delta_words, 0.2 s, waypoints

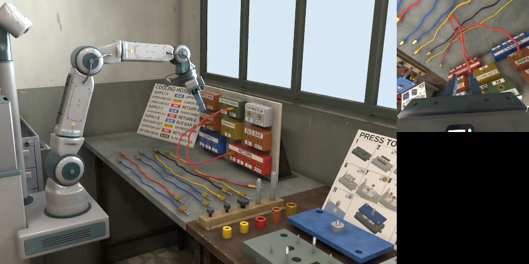R 17 331 1652, 41 91 1, -3 0 100, 26. Base. Camera 611, 0 25 97, 100 0 0

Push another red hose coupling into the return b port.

R right 32 down 1 near 45 cw 6 tipleft 6 B500500500
